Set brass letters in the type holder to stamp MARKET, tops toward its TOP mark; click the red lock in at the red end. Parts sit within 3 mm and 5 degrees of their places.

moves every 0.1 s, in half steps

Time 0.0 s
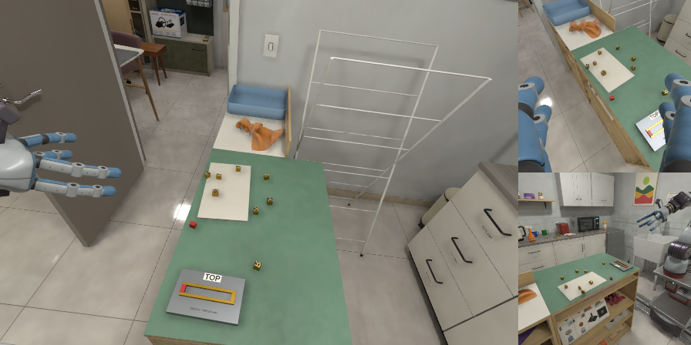C543 R429583337549554569581501442126t518426647i518574647m482574647r482426647e376546202

hold
R500496500
R500486497e501486499
R500474497e503468497
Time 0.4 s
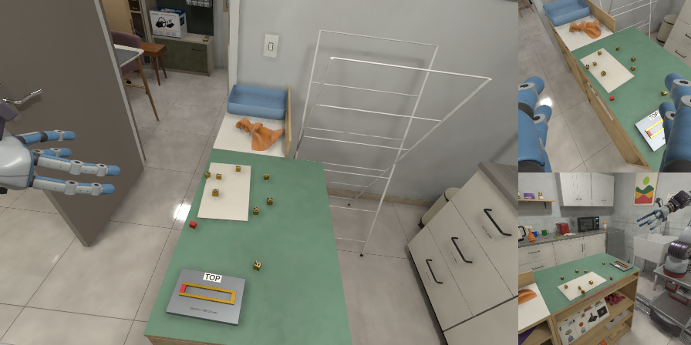C543 R429581337549554569581501442126t518426647i518574647m482574647r482426647e376545202

R500462497e503454497
R500454500e504450499
R500448497e504450496
R500452497e504450496
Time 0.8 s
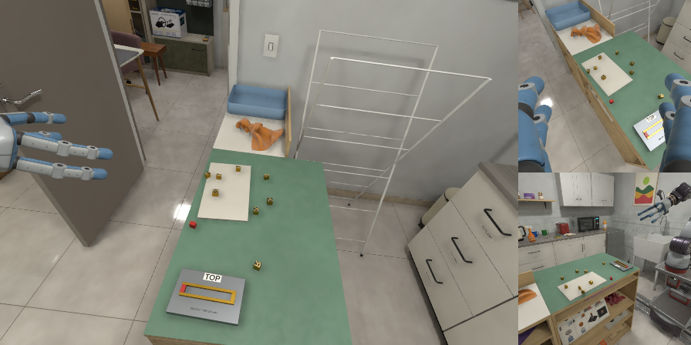C543 R429571336549554569581501442126t518426647i518574647m482574647r482426647e377535201

R500456497e506448497
R500458500e506446500
R500460500e506446500
R500460500e506446500
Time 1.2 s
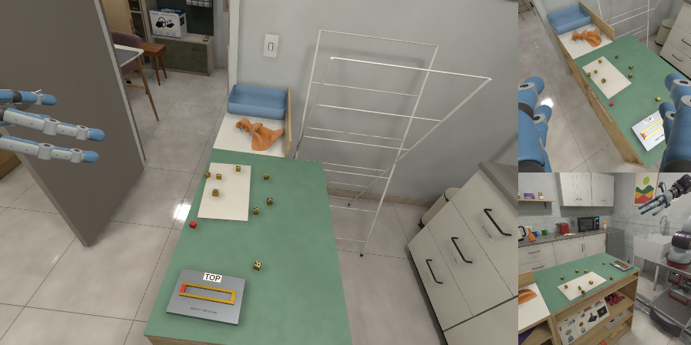C543 R429562336549554569581501442126t518426647i518574647m482574647r482426647e378523201

R500456500e504446499
R500458500e506446500
R500458500e506446500
R500458500e506446500
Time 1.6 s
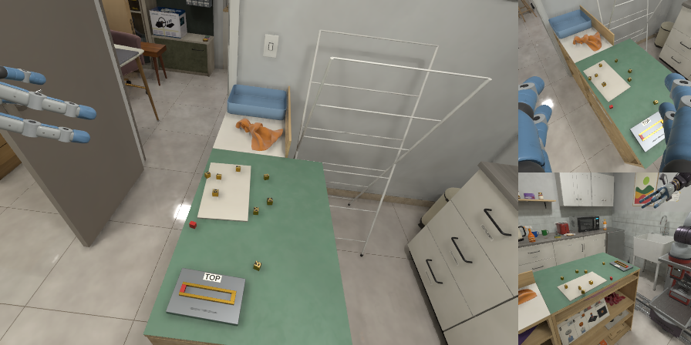C543 R429552336548554569581501442126t518426647i518574647m482574647r482426647e379511201

R500462503e507444502
R501466504e507442504
R501476504e506448506
R501488504e504470504
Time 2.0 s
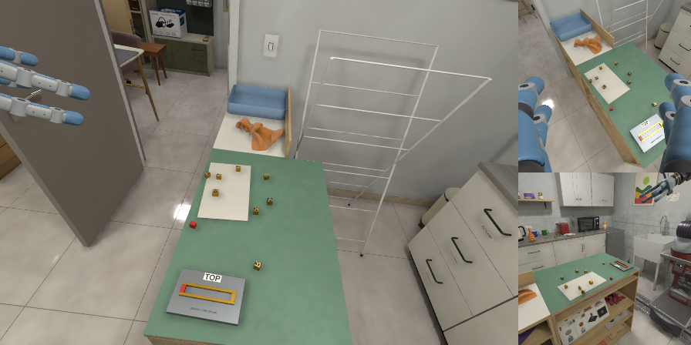C543 R429546337549554569581501442126t518426647i518574647m482574647r482426647e381499202

hold
R499500501
hold
hold
hold
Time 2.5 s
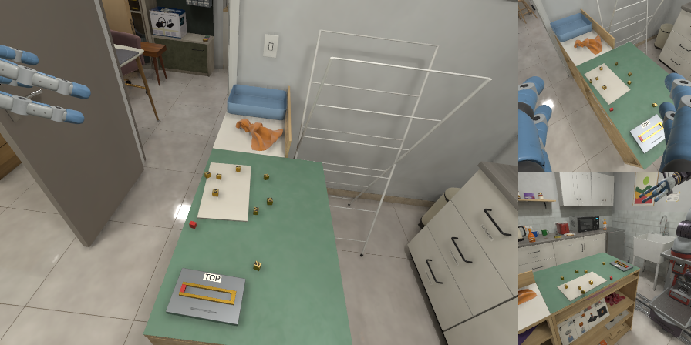C543 R429546337549554569581501442126t518426647i518574647m482574647r482426647e381498202

B500495500
B500484500
B500470500
B500458500
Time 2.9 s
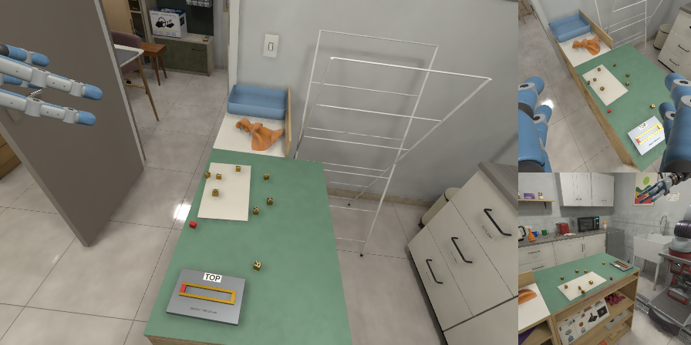C543 R435546337549554569581501442126t518426647i518574647m482574647r482426647e387498201

B501448500
B501442500
B500438500
B500437500
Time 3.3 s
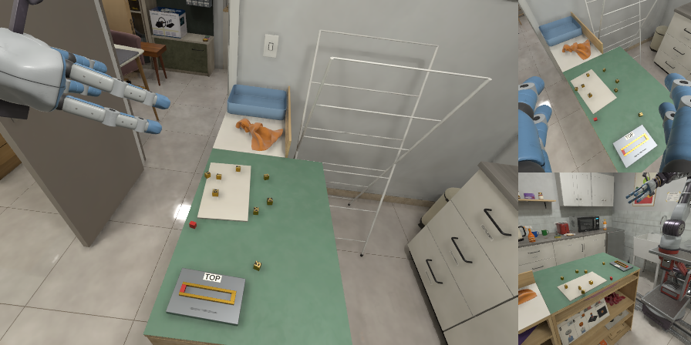C543 R459546335549554569581501442126t518426647i518574647m482574647r482426647e412498199

R501500501 B500439500
B500445500
B501454500
B501464500
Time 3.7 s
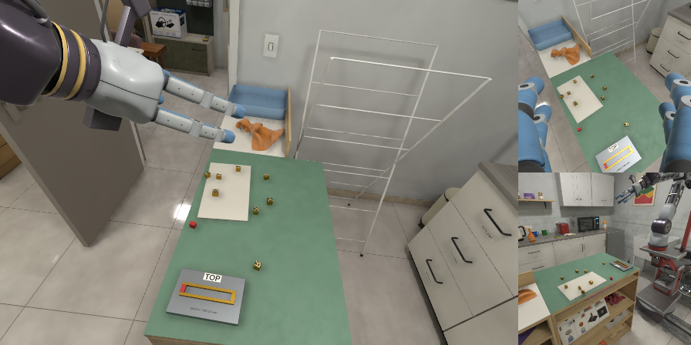C543 R484546333548554569581501442126t518426647i518574647m482574647r482426647e436498198

B500476500
B500489500
hold
hold
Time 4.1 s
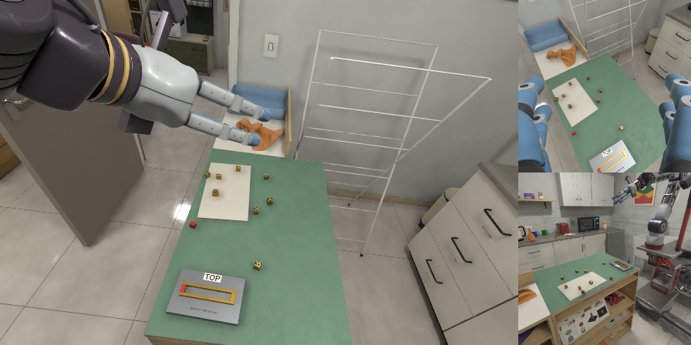C543 R490546332548554569581501442126t518426647i518574647m482574647r482426647e442498197

hold
hold
R500504506499500501500t500501500i500499500m500499500r500501500
R500512514496498501500t500504500i500496500m500496500r500504500
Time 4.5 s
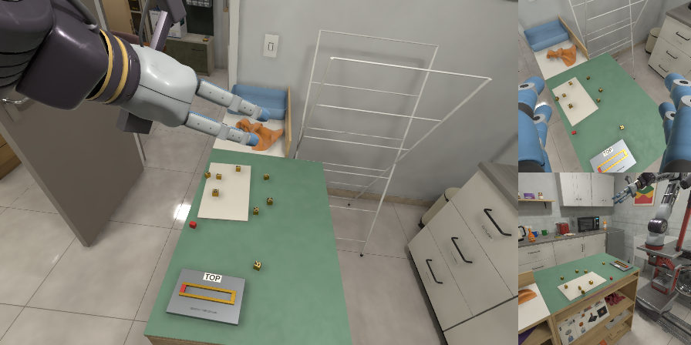C543 R490546333548555568581501442126t518427647i518573647m482573647r482427647e442498198

R498524527494498503500t500508500i500492500m500492500r500508500
R495532538493496507500t500510500i500490500m500490500r500510500
R495548552493496515500t500510500i500490500m500490500r500510500
R495560564495494521500t500508500i500490500m500490500r500510500
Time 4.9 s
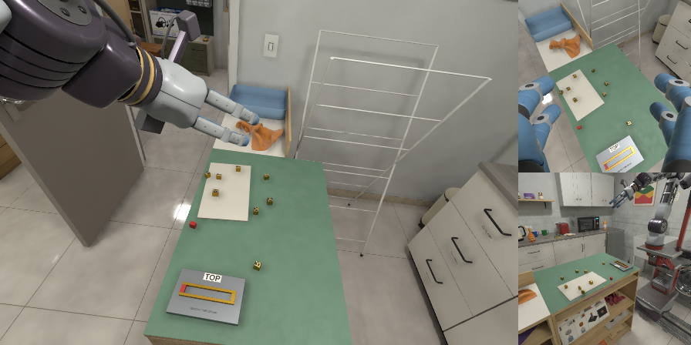C543 R489555343542562567583505444106t518439647i518561647m482561647r482439647e444494208

R496572571500494528500t500506500i500490500m500490500r500510500
R495578572504496533500t500505500i500489500m500489500r500511500
R497578569509500533500t500506500i500489500m500489500r500511500
R496574565512504530500t500507500i500489500m500489500r500511500
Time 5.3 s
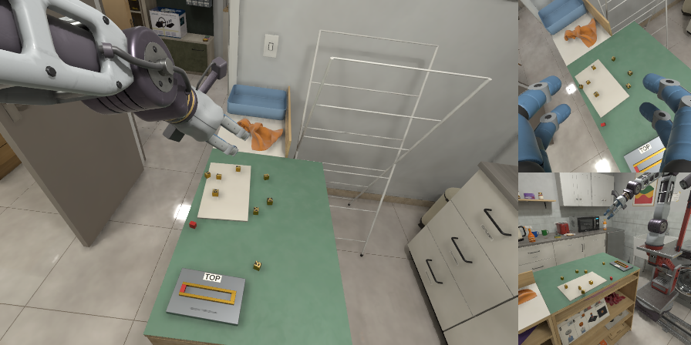C543 R488572358526567570580526446086t518446647i518548647m482548647r482452647e448490229

R495572558514506526500t500508500i500489500m500489500r500511500
R492570552514508520500t500508500i500489500m500489500r500511500
R494552537510508513500t500508500i500489500m500489500r500511500
R495534524507506507500t500508500i500488500m500488500r500512500
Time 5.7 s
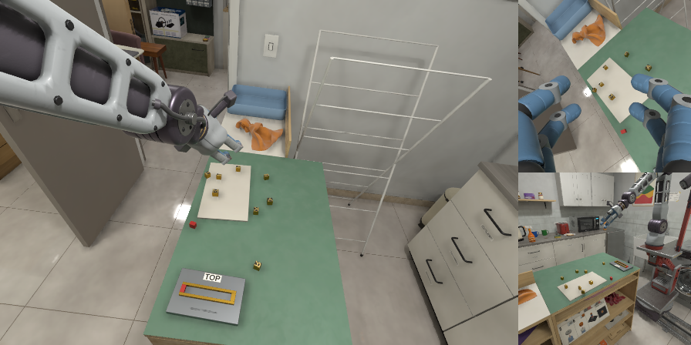C543 R487585368521564574572541444063t518456647i518535647m482535647r482465647e452490246

R495522518506506503500t500508500i500488500m500488500r500512500
R495524518503508500500t500509500i500494500m500494500r500506500
R497524517503508500500t500510500i500494500m500494500r500506500
R497524517503508500500t500511500
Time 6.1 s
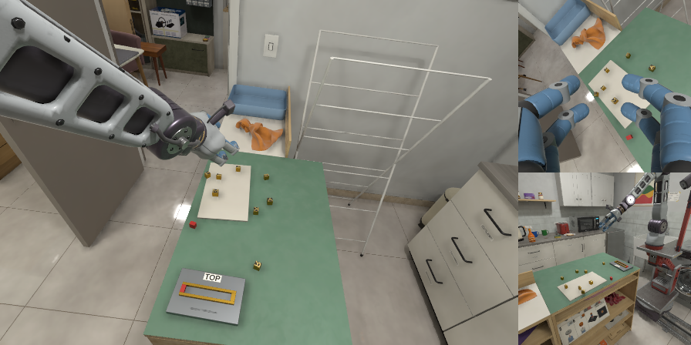C543 R487590372524562574569543442042t518468647i518526647m482526647r482474647e454491252

R493536527503510500500t500501499i500498499m500498499r500502499
R491552539503516500500t500508498i500488497m500488497r500512497
R491566548501520496500t500503500i500499500m500499500r500501500
R488572551497526489500t500504500
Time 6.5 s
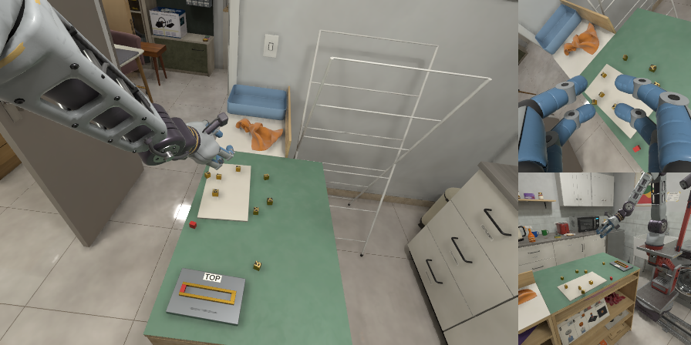C543 R485601380535561571562542434030t518475646i518520646m482520646r482480646e455494267

R485578554493530484500t500502501i500505501m500505501r500495501
R485582556489532483500
R486584555483536483500
R488590556479540484500
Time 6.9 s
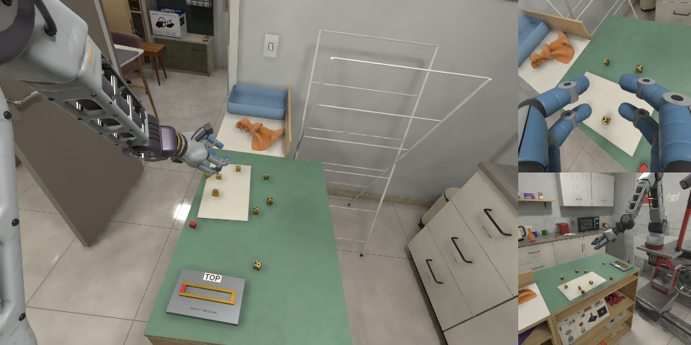C543 R483619392559561553547527416032t518476647i518524647m482524647r482476647e449506294

R486596558478544488500
R488606559475548494500
R489612555475546500500
R492614549476540507500
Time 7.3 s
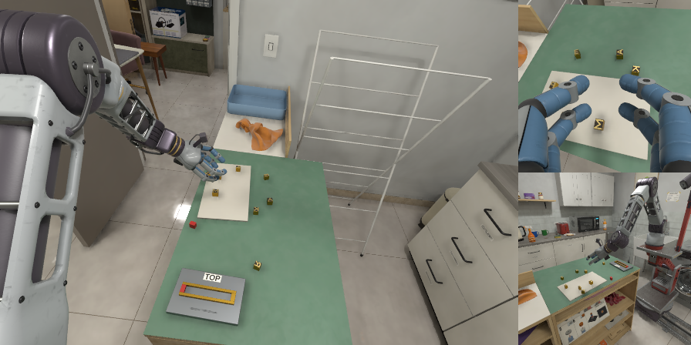C543 R481643403573566518517508402032t518476647i518524647m482524647r482476647e442531321

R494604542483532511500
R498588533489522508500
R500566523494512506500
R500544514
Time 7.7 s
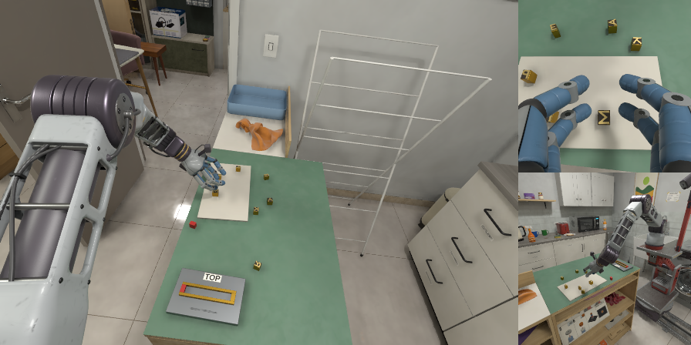C543 R480660408571571501502500400032t518476647i518524647m482524647r482476647e442554335

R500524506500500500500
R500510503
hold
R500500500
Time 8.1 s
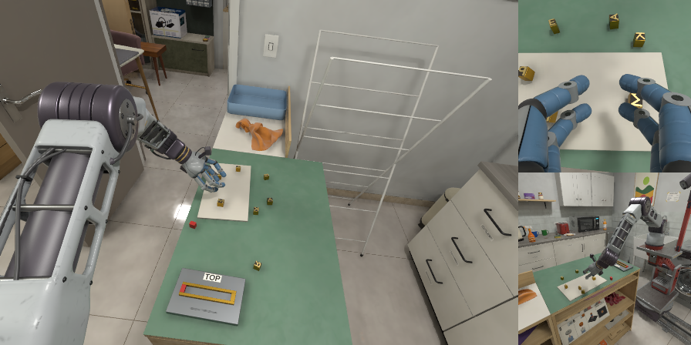C543 R480663409571571501502500400032t518476647i518524647m482524647r482476647e442557336

hold
hold
R501496496
R504494490500502500500
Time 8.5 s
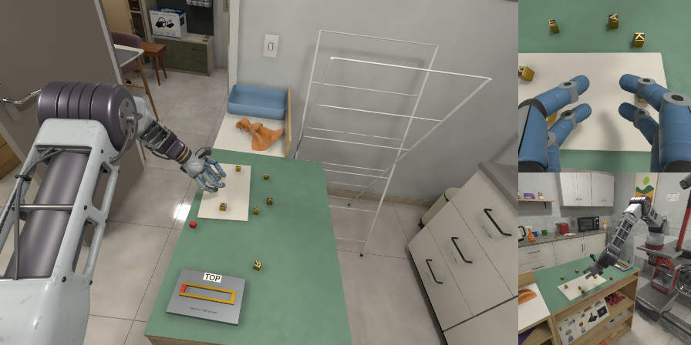C543 R481662408571571501502500400032t518476647i518524647m482524647r482476647e442556336

R510492479501508501500
R516496465501512501500
R520498458500514500500
R519502456500516500500
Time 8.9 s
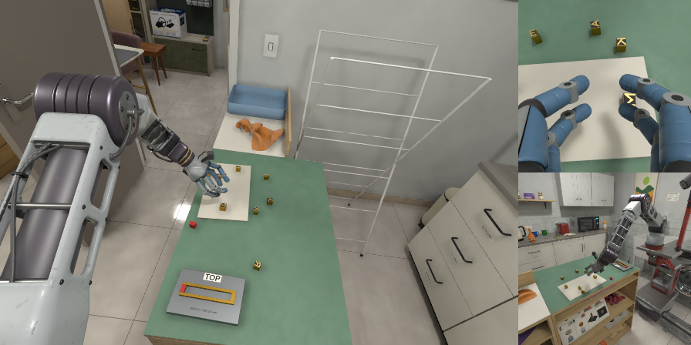C543 R484661400570571496493501400032t518476647i518524647m482524647r482476647e444552334

R515506463499512501500
R510506476497508500500
R507504487
hold
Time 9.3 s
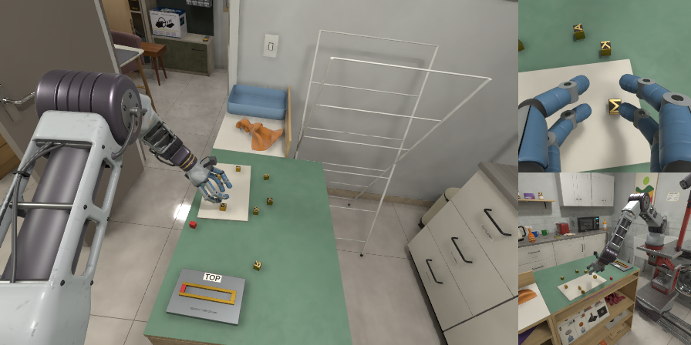C543 R486662396570571491488500401032t518476647i518524647m482524647r482476647e445551334

R500500500
hold
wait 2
R504504493
R507510487
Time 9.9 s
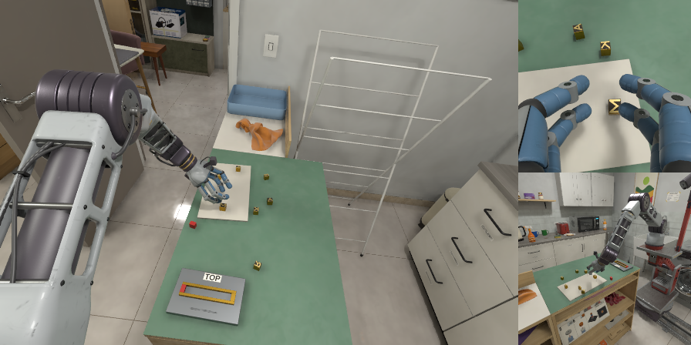C543 R486663395570571491488500401032t518476647i518524647m482524647r482476647e446551334

R512518483
R512526483
R509534486
R504538490500498500500
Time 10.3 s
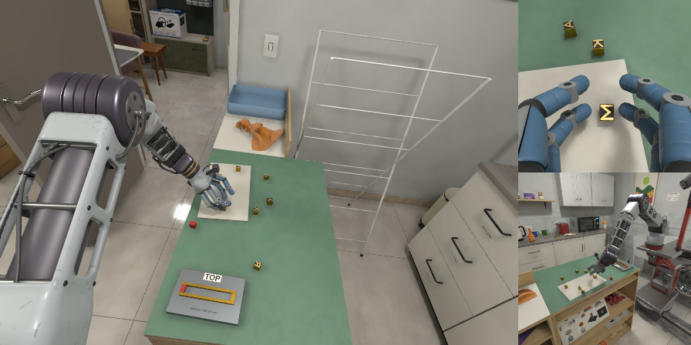C543 R489668392570571491488500401032t518476647i518524647m482524647r482476647e447553335

R503534494
R501524499t500502500i500498500m500498500r500502500
R499516501t500506500i500495500m500495500r500505500
R499508501
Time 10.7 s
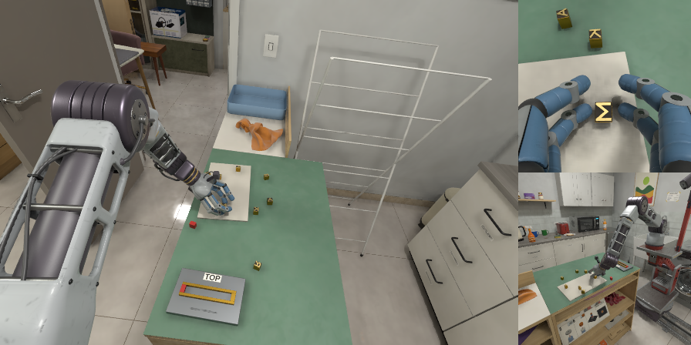C543 R489674391570571492489500401028t518479647i518522647m482522647r482478647e447556336

R500504500t500506500i500495500m500495500r500505500
Rt500506500i500495500m500495500r500505500
R500502500t500505500i500495500m500495500r500505500
Rt500506500i500495500m500495500r500505500
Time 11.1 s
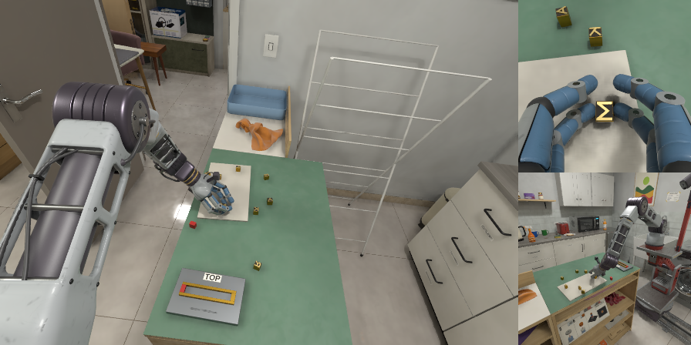C543 R489674391570571492489500401014t518486647i518516647m482517647r482483647e447557336

Rt500505500i500495500m500499500r500500499
Rt500505500i500495500r500500499
Rt500505500i500495500
Rt500505500i500495500
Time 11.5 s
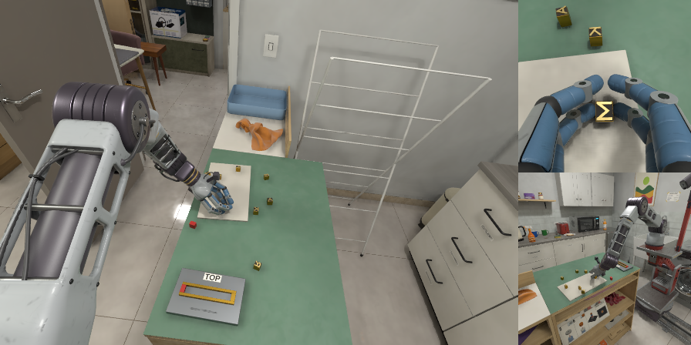C543 R489674391570571492489500401003t518492647i518511647m482517647r482482646e447557336

Ri500495500r500500501
Ri500495500r500500501
Rt500504498i500495497m500494498r500505498
Rt500508495i500489494m500487495r500512495
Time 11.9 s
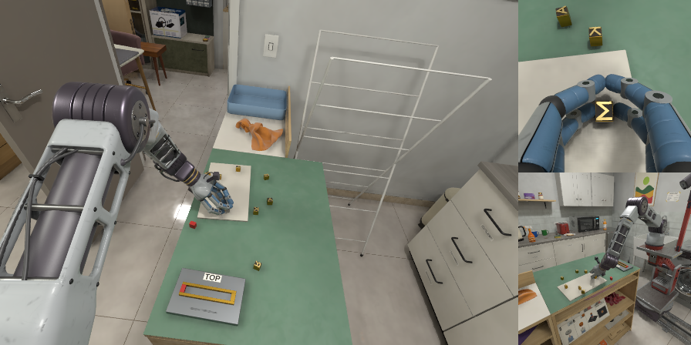C543 R489674391570571492489500401000t518495647i518508647m482516647r482483647e447557336

Rt500513493i500483490m500480492r500519492
Rt500513493i500481490m500480491r500519492
Rr500519492
hold
R500498500
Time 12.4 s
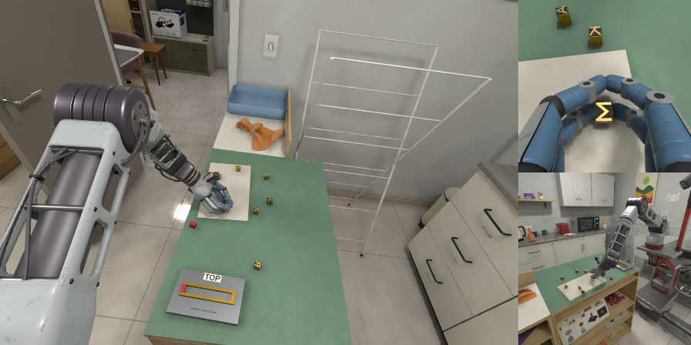C543 R489674391570571492489500401000t518496646i518507646m482514646r482484646e447557336

R500492500
R500480497
R502466487501500499500
R503454475503500497500
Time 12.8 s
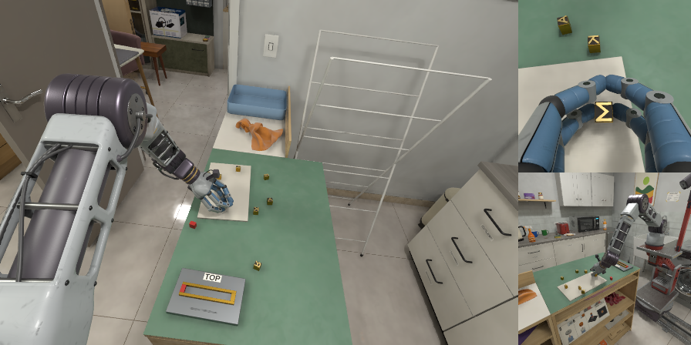C543 R489669389571570492489501401000t518496646i518507646m482514646r482484646e447553335

R508452448503498494500
R511454422502496493500
R513462401502496493500
R514472388503496492500
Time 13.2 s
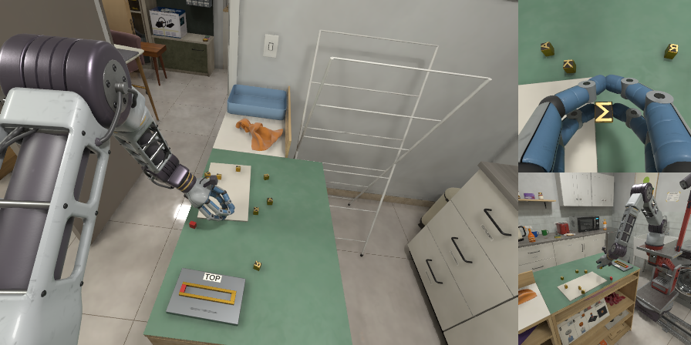C543 R492660372574567496492503400000t518496646i518507646m482514646r482484646e447538327

R517480383503496494500
R517486383501496496500
R519494381501498499500
R519500381501500501500
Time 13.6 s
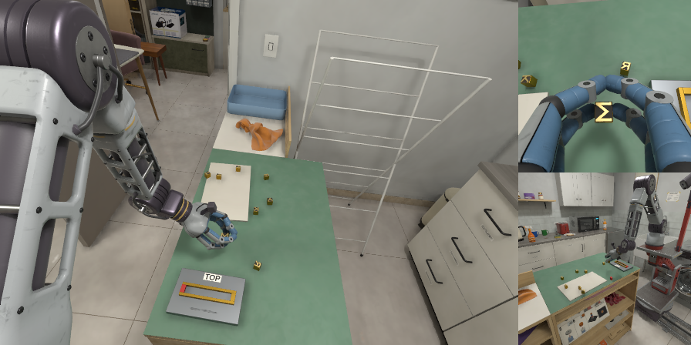C543 R496657346576565500495506400000t518496646i518507646m482514646r482484646e448527318

R522504382500502506500
R522510384498504507500
R519516393498506507500
R516518404496506507500
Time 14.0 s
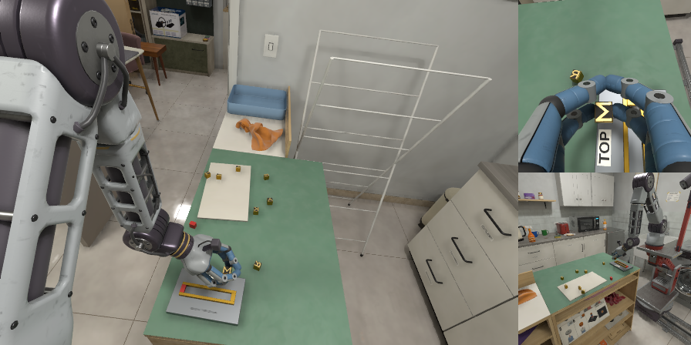C543 R500660322573569498492505400000t518496646i518507646m482514646r482484646e453523314

R513522421494508506500
R512524441494508506500
R508522465494504503500
R503516480496502501500
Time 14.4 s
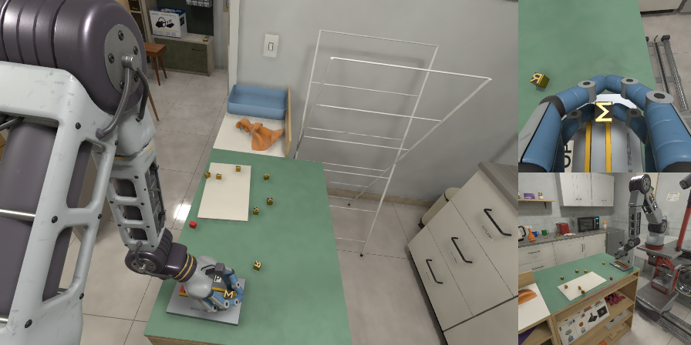C543 R502665310570571493489501401000t518496646i518507646m482514646r482484646e458525316

R500508492
hold
R500500500
hold
R501500501
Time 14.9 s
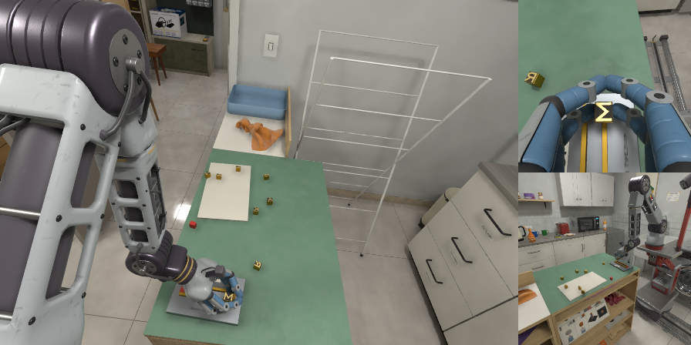C543 R502665310570571492488501401000t518496646i518507646m482514646r482484646e458526317

R510500502
R524500502
R537502503
R545504506
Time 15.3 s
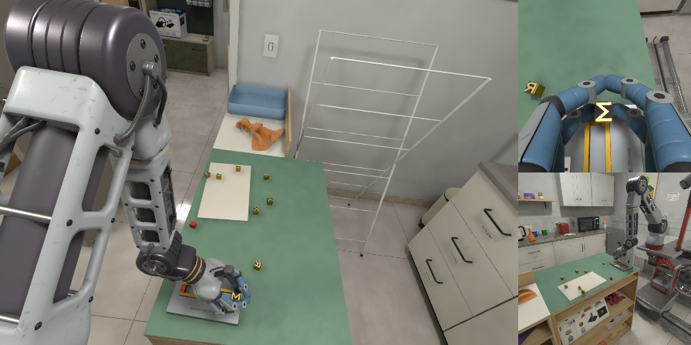C543 R508666310570571492488500401000t518496646i518507646m482514646r482484646e463526317

R545510506500502500500
R544516505
R534524503
R524528502
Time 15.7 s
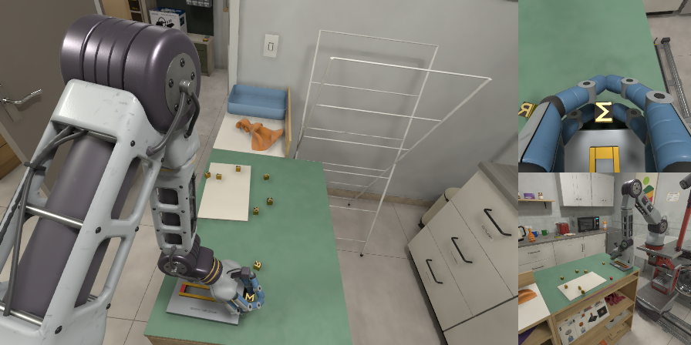C543 R516670311570571491487500401000t518496646i518507646m482514646r482484646e472530318

R513528502
R508524503500500500500
R504518501
R501514499
